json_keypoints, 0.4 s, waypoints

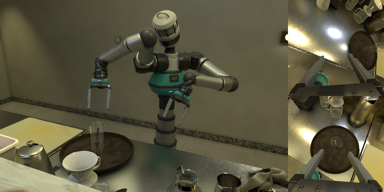R 218 -485 225, 45 -20 -87, -39 -92 1, 80. L 349 -148 163, 26 -54 -80, -28 -84 47, 77. Camera 1293 -671 629, -89 35 -31, 36 93 1
{"right": {"points": [163.5, -461.5, 329.1, 237.5, -439.2, 224.6, 198.5, -531.2, 225.1]}, "left": {"points": [318.1, -82.9, 258.8, 335.6, -188.3, 185.6, 362.7, -106.7, 139.6]}}

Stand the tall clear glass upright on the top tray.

{"right": {"points": [156.5, -457.7, 342.5, 230.1, -435.8, 237.7, 191.2, -527.9, 238.7]}, "left": {"points": [317.9, -83.3, 258.9, 335.5, -188.7, 185.7, 362.6, -107.2, 139.7]}}
